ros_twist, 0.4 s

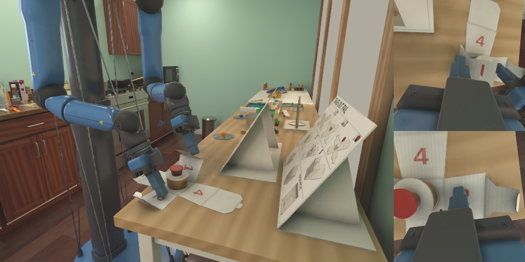R 439 -158 18, 46 7 -88, 16 -99 0, 0. L 440 9 91, 50 -21 -84, 0 -97 24, 0. Base. Camera 870 -608 376, -54 80 -27, 83 56 -2

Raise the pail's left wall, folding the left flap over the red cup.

right_twist: {linear: {x: 0.000, y: 0.000, z: 0.000}, angular: {x: 0.00, y: 0.00, z: 0.00}}
right_gripper: {position: 0.000}
left_twist: {linear: {x: 0.000, y: -0.098, z: 0.044}, angular: {x: 0.00, y: 0.00, z: 0.00}}
left_gripper: {position: 0.004}
cmd_vel: {linear: {x: 0.000, y: 0.000}, angular: {z: 0.000}}
